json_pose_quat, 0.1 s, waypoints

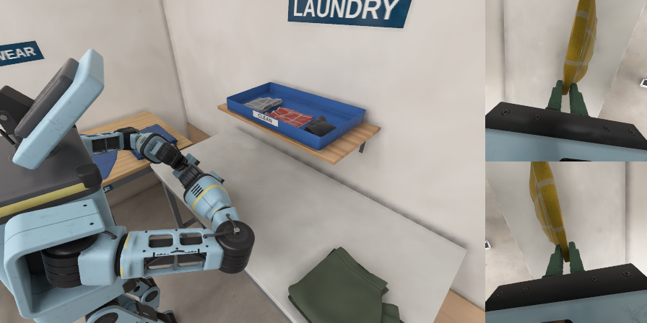R 462 -71 177, 55 12 -83, 83 1 55, 12. L 455 77 177, 53 -11 -84, -84 0 -54, 15. Base. Camera 113 -701 860, 48 64 -59, 77 -63 -6
{"right": {"position": [0.462, -0.071, 0.177], "rotation": [0.162, 0.659, 0.693, 0.243], "gripper": 0.012}, "left": {"position": [0.455, 0.077, 0.177], "rotation": [0.161, -0.669, 0.687, -0.234], "gripper": 0.015}, "base": [0.000, 0.000, 0.000]}

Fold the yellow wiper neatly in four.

{"right": {"position": [0.462, -0.072, 0.176], "rotation": [0.160, 0.662, 0.692, 0.240], "gripper": 0.006}, "left": {"position": [0.455, 0.077, 0.176], "gripper": 0.007}}
